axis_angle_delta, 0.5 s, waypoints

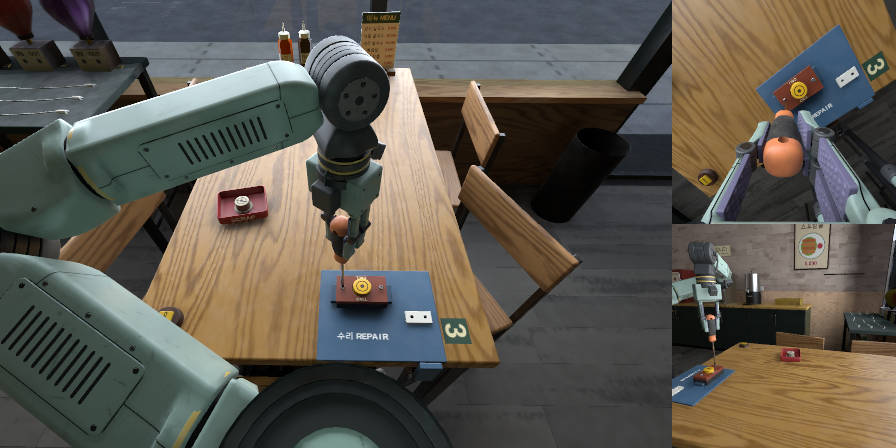R 539 -10 202, 0 0 -100, -61 -79 0, 30. Base. Head 0 50. Camera 233 0 597, 64 0 -77, 0 -100 0

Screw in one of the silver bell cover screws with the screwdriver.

position: 0.2 -0.2 -0.2; rotation: 0.00 0.00 -1.00 67.8; gripper: 2.2
